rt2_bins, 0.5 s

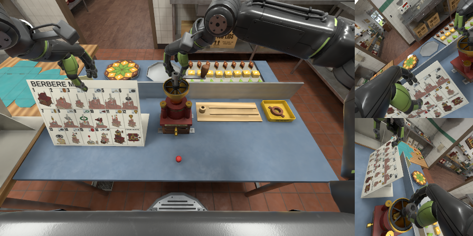R 503 7 310, 0 4 -100, 60 80 4, 19, tips 16 29 125, 24 63 125, 6 63 125, -10 43 56, -22 42 51. L 430 267 342, 0 0 -100, -100 1 0, 43, tips 15 -18 124, 24 -75 126, 6 -76 125, -10 -40 66, -22 -39 59. Base. Head 0 54. Camera 96 2 619, 58 0 -81, 0 -100 0

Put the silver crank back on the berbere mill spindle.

0 127 127 127 129 129 126 242 128 128 128 128 128 128 128 128 128 128 128 128 128 128 128 128 128 128 128 128 128 141 128 128 128 128 128 128 128 128 128 128 128 128 128 128 128 128 128 128 128 128
